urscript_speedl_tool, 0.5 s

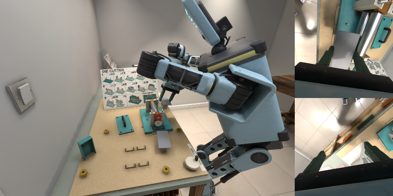R 182 318 1020, 0 100 0, -36 0 -93, 110. L 100 401 787, -38 92 -6, -91 -39 -15, 54. Base. Camera 1359, -1 43 90, 100 3 0

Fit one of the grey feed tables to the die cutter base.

speedl(in_tool([0.000, 0.000, 0.000, 0.00, 0.00, 0.00]), a=5) # right
rq_move(0) # right
speedl(in_tool([0.001, -0.012, 0.028, 0.00, 0.00, 0.00]), a=5) # left
rq_move(157) # left
set_base([0.000, 0.000, 0.000])
